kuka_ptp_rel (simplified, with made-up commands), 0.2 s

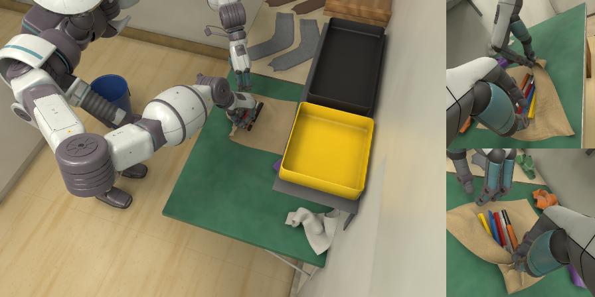R joints 143 38 -110 115 75 -48 42, 702 5 863, -4 -3 -100, 74 67 -5, 0, tips 18 51 154, 30 61 154, 4 59 154. L joints 125 67 -90 124 83 -46 6, 659 162 877, 10 -8 -99, -59 80 -12, 13, tips 21 -41 153, 30 -75 155, 6 -74 155. Torso joints 285. Base. Camera 931 -805 1918, -19 53 -83, 95 32 -1

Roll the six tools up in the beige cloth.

R: PTP_REL {A1 0.20, A2 -0.84, A3 -0.18, A4 -1.50, A5 1.67, A6 -0.11, A7 -1.40}
L: PTP_REL {A1 -0.97, A2 1.49, A3 0.35, A4 3.62, A5 -8.59, A6 0.93, A7 10.80}
L: GRIP(18.3)
L: SET_thumb({thumb_x 0.6, thumb_y 1.6, thumb_z 0.1})
L: SET_index({index_x -1.1, index_y -0.5, index_z -0.6})
L: SET_middle({middle_x 0.0, middle_y -1.0, middle_z 0.0})
SET_torso({t1 -0.9})
